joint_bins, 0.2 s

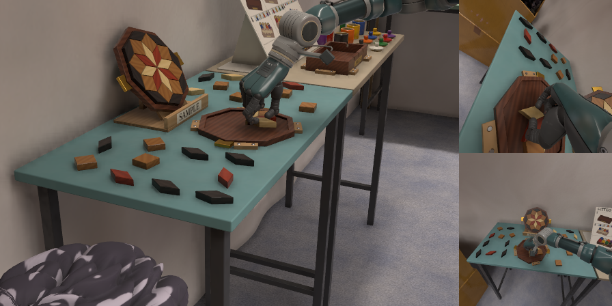R joints 82 38 -96 92 81 -44 -14, 594 -40 21, 14 -11 -98, 41 91 -5, 12, tips 18 27 107, 18 64 108, 6 45 62, -10 42 56, -22 41 51. Torso joints 644. Base. Camera 157 1147 479, 36 -85 -39, -92 -40 1

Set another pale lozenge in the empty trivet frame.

133 119 124 122 127 113 131 0 128 128 128 128 128 128 128 128 128 128 128 128 128 128 128 128 128 128 128
